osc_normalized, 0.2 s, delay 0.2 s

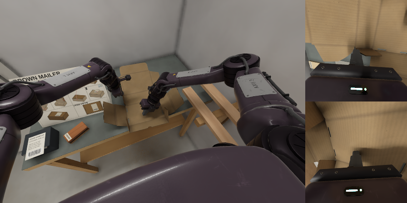R 492 -105 16, 2 43 -90, -2 -90 -43, 0. L 648 -5 85, 26 -18 -95, -96 7 -28, 0. Base. Head -20 54. Camera 125 -26 670, 54 -20 -81, -34 -94 0

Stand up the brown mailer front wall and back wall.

[0.000, 0.000, 0.000, 0.000, 0.000, 0.000, 1.00, -0.146, 0.010, 0.005, 0.007, 0.031, -0.010, 1.00, 0.000, 0.000, 0.000, 0.000, 0.000]
